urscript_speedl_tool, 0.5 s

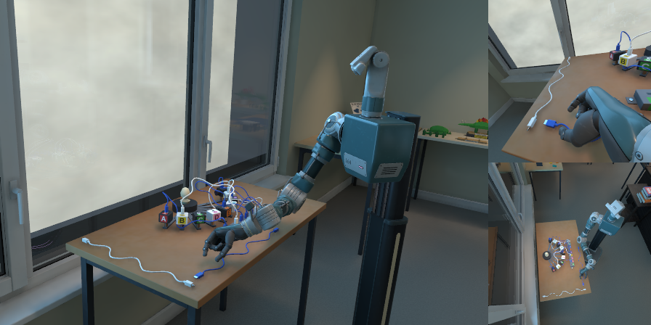R -60 662 1256, -43 67 -61, -82 -1 58, 21, tips 15 22 124, 15 72 125, 7 43 74, -10 40 66, -21 39 59. Base. Camera 714, 2 26 96, 100 -7 0

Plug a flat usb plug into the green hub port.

speedl(in_tool([0.021, -0.004, 0.101, -0.08, 0.01, -0.06]), a=5)
rq_move(199)
set_thumb([0.000, 0.000, 0.000])
set_index([0.000, 0.000, 0.000])
set_middle([0.000, 0.000, 0.000])
set_ring([0.000, 0.000, 0.000])
set_little([0.000, 0.000, 0.000])
set_base([0.000, 0.000, 0.000])
